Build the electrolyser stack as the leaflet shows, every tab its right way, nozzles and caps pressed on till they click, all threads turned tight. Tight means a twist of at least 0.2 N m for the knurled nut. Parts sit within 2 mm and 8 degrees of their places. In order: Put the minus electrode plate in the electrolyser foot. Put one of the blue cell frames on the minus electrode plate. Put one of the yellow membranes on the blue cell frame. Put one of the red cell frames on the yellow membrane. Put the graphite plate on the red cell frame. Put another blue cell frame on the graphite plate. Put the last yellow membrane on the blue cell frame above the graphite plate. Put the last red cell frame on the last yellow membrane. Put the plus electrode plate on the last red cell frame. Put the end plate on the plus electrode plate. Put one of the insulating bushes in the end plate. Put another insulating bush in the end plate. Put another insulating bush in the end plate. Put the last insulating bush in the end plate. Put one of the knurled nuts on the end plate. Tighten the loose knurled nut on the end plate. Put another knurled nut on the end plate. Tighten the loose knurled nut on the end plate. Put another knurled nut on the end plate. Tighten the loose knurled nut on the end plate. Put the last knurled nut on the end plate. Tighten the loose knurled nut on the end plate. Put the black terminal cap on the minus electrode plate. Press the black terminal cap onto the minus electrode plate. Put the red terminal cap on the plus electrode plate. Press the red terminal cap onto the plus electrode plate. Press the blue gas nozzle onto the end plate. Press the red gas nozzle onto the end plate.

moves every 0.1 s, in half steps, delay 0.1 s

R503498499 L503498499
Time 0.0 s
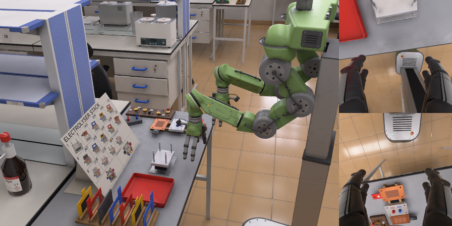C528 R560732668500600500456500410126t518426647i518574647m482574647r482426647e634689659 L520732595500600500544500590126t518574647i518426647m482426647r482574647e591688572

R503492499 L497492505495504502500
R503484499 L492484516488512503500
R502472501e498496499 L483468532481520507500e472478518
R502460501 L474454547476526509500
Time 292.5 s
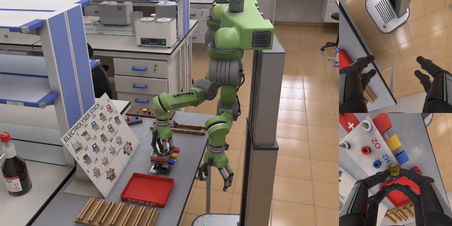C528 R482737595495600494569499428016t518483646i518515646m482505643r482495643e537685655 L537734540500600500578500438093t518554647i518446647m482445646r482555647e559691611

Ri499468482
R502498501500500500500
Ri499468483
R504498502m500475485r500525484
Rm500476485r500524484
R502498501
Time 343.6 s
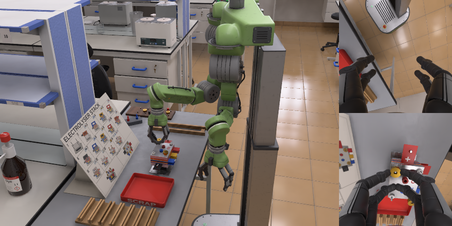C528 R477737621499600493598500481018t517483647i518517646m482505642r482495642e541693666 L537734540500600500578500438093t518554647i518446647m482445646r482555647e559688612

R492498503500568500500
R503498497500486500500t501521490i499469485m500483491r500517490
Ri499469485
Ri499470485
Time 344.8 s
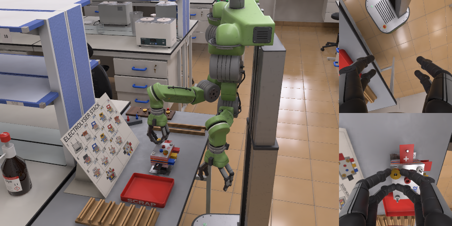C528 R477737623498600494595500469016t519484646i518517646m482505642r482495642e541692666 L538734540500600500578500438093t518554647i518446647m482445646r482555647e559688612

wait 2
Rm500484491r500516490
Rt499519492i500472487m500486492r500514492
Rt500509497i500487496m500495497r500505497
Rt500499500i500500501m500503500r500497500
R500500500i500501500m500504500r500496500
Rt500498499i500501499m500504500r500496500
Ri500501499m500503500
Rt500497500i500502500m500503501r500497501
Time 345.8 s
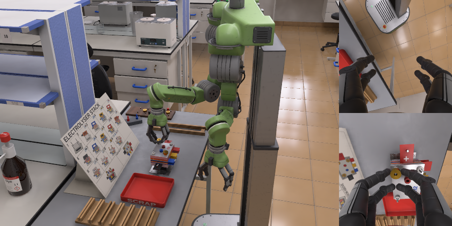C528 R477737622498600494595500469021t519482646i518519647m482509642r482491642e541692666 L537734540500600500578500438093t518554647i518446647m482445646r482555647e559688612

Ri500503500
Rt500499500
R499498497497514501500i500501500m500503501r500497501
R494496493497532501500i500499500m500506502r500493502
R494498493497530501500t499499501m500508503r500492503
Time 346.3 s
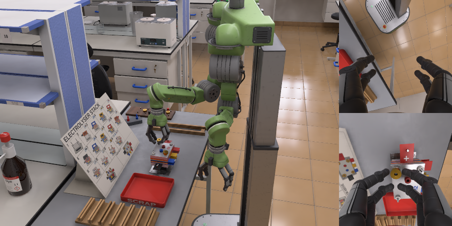C528 R476737622497600494593500462026t519480646i518522647m482513643r482488643e541692666 L537734540500600500578500438093t518554647i518446647m482445646r482555647e559688612

Rr500493502
R503500499500504500500
Rm500502501r500498501
hold
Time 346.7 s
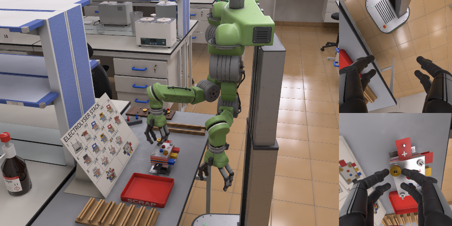C528 R475736621497600493588500453026t518479647i518521646m482519646r482480646e541692666 L537734540500600500578500438093t518554647i518446647m482445646r482555647e559688612

Rt500502499i500499500m500500501
R503500503500494500500t500506500i500495500m500495500r500504500
R505500504502490501500r500505500
R505500504502492501500t500499500i500495500m500494500r500505500
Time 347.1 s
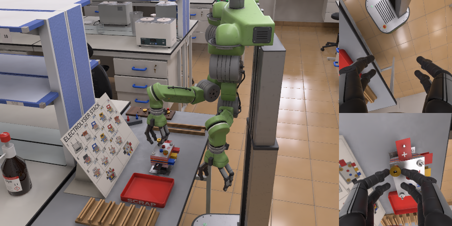C528 R476736621497600493589500455022t518482647i518519647m482518647r482481647e541692666 L537734540500600500578500438093t518554647i518446647m482445646r482555647e559688612

Rt500499499i500501500m500495500r500505500
R504500502500498500500t500504499i500497499m500498500r500502500
Rt500515495i500483493m500486493r500514494
Rt500523491i500470486m500475486r500525487
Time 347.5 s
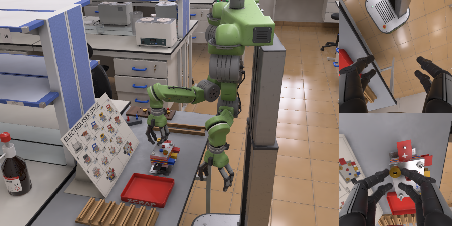C528 R476737622497600494591500458021t518481647i518519647m482513647r482486646e541692666 L537734540500600500578500438093t518554647i518446647m482445646r482555647e559688612

Rt500527487i500465481m500471482r500530482
R500498500500510500500t500525488i500466482m500479487r500522487
R499498502500524500500i500467483m500480489r500520489
R497498503500540500500t500523489i500468484m500481489
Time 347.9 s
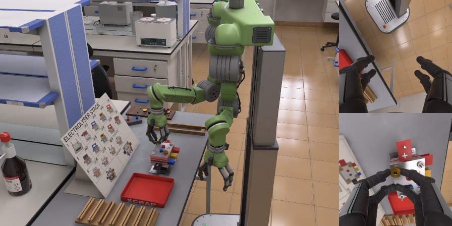C528 R476737622496600494588500453018t518484647i518517646m482504642r482494642e541692666 L537734540500600500578500438093t518554647i518446647m482445646r482555647e559688612

R496498505500554500500i500469485m500482490r500519490
R495498506500562500500t501522490r500518490
R497498507500564500500i500470485
R497498507500564500500
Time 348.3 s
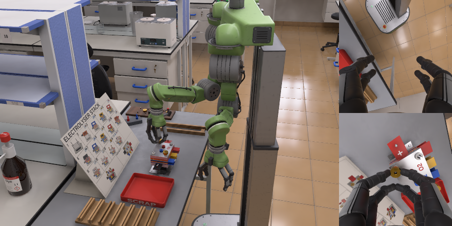C528 R474736623494600496559500419018t517483647i518517646m482504642r482494643e541690666 L537734540500600500578500438093t518554647i518446647m482445646r482555647e559688612

R503500499500492500500i500470486m500483491r500517491
R509500500t502522490i499471486
Ri499471487
Ri499471487
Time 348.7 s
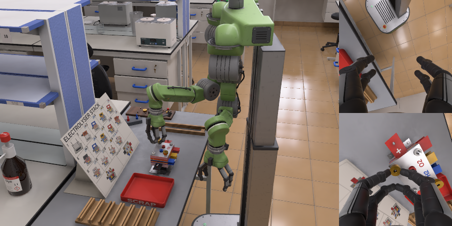C528 R474736622494600495562500421017t518484647i518517646m482505642r482494643e541690666 L537734540500600500578500438093t518554647i518446647m482445646r482555647e559688612

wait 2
R504498502500500500500t501521490i499472486m500484491
hold
Ri499472487
hold
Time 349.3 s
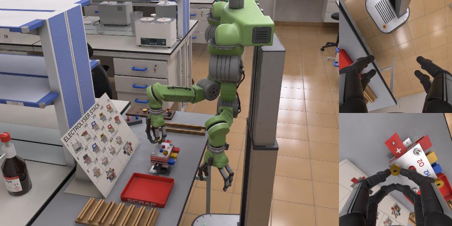C528 R473736622494600495561500421017t518484647i518517646m482505642r482494643e541690666 L537734540500600500578500438093t518554647i518446647m482445646r482555647e559688612

R502498501500500500500
hold
R504498502r500516491
Rm500485491
Rr500515491
R502498501m500486491
Rr500514491
Rm500487492
Rr500513492
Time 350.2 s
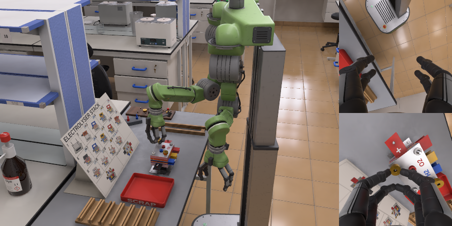C528 R473736622494600495561500421017t518484647i518517647m482505641r482494642e541690666 L537734540500600500578500438093t518554647i518446647m482445646r482555647e559688612

Rt500513495i500483494m500494496r500506496
Rt500502499i500497499m500503499r500498499
Rt500499500i500501500m500505500r500495500
Rt500499500i500501500m500506501r500494501
Rt500498500i500501500
Rt500498500i500502500
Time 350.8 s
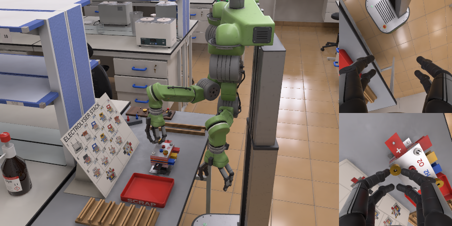C528 R473736622494600495561500421021t518482647i518519647m482510641r482489642e541690666 L537734540500600500578500438093t518554647i518446647m482445646r482555647e559688612

R502500501t500494499i500506499m500509502r500492502
Rt500495499m500511503r500490503
Rt500497500i500503500m500511504r500490504
Rm500507503
R504500502i500499500
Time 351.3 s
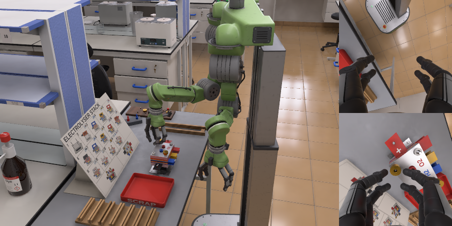C528 R473736622494600495561500421032t518476646i518524646m482520645r482479645e541690666 L537734540500600500578500438093t518554647i518446647m482445646r482555647e559688612

R509500504501498498500i500499500
R512494508r500499500
R511482510
R505474518502502501500
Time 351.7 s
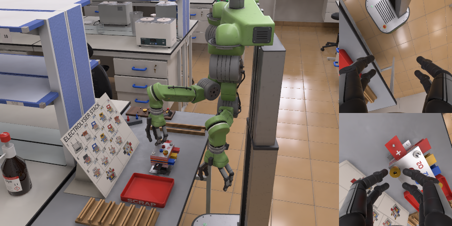C528 R475736623495600496562500421031t518476647i518524647m482523646r482477647e542690666 L537734540500600500578500438093t518554647i518446647m482445646r482555647e559688612

R495474540499506502500
R483478565498514504500
R477486593501524503500
R474494614504532502500
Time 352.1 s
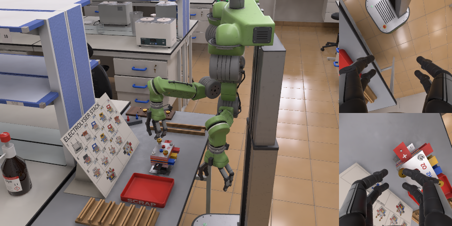C528 R474731631493600495558500418031t518476647i518524647m482523646r482476647e544689669 L537734540500600500578500438093t518554647i518446647m482445646r482555647e559688612

R472500623506538501500
R471506625509542500500
R473512624510546498500
R475512625509546500500
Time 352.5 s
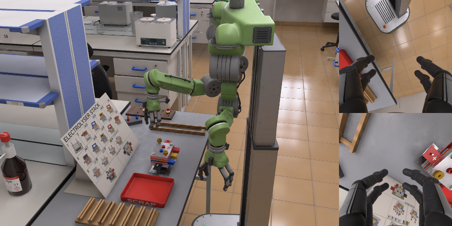C528 R467731660493600501530504405031t518476647i518524647m482523646r482476647e544688673 L538734540500600500578500438093t518554647i518446647m482445646r482555647e559688612

R475512625509546500500
R475514625511546501500e471510515 Le500498500
R474516627510546502500
R475516625508546502500
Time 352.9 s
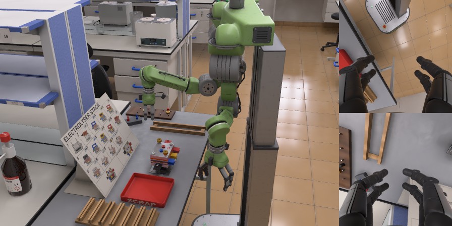C528 R462734683495600508501508400031t518476647i518524647m482523646r482476647e540689676 L537734540500600500578500438093t518554647i518446647m482445646r482555647e559688612

R477516626507548503500
R477516626509548504500
R477518626506548505500
R477520626504548506500
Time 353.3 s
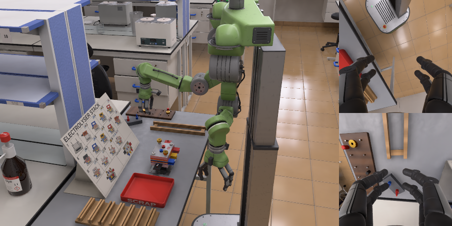C528 R457738710497599513467512406031t518476647i518524647m482523646r482476647e532689682 L537734540500600500578500438093t518554647i518446647m482445646r482555647e559687612

R478524624503550508500
R479528621498552508500
R482534611493550510500
R485534590491544509500
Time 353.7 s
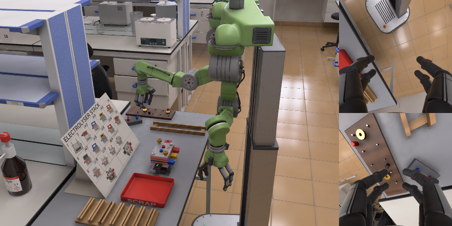C528 R452743737499599513436510424031t518476647i518524647m482523646r482476647e521687693 L537734540500600500578500438093t518554647i518446647m482445646r482555647e559687612

R491528562490534507500
R494518537493524506500
R498508514
hold
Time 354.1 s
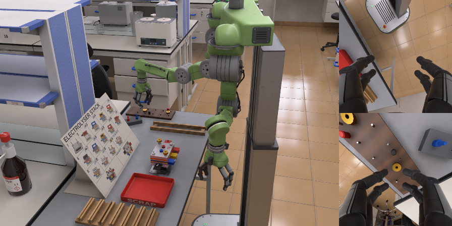C528 R450750752497600506417501444031t518476647i518524647m482523646r482476647e515683704 L537734541500600500578500438093t518554647i518446647m482445646r482555647e559687612

hold
hold
hold
hold
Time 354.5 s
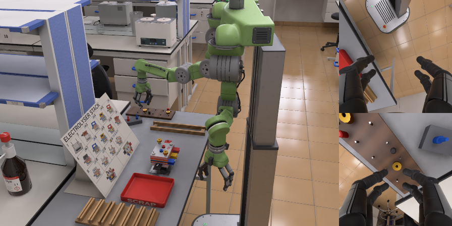C528 R450750752497600507417501444031t518476647i518524647m482523646r482476647e515683704 L537734540500600500578500438093t518554647i518446647m482445646r482555647e559688612

R499498497
R500498496
R502498496
hold
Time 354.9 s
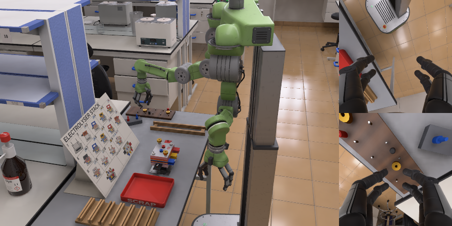C528 R449750751497600507417501444031t518476647i518524647m482523646r482476647e515683704 L537734541500600500578500438093t518554647i518446647m482445646r482555647e559687612

hold
R503504499499510502500
R503510497499520502500
R503516497499528502500
R503520497497528501500
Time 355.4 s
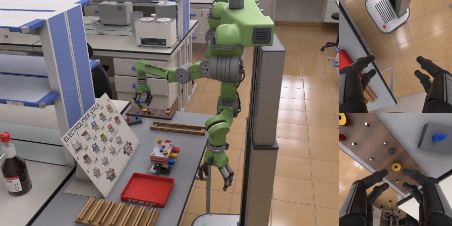C528 R450751751497600506413500450031t518476647i518524647m482523646r482476647e515683704 L537734540500600500578500438093t518554647i518446647m482445646r482555647e559688612

R503522497499518502500
R501520498
R501518498500502500500
R501514498
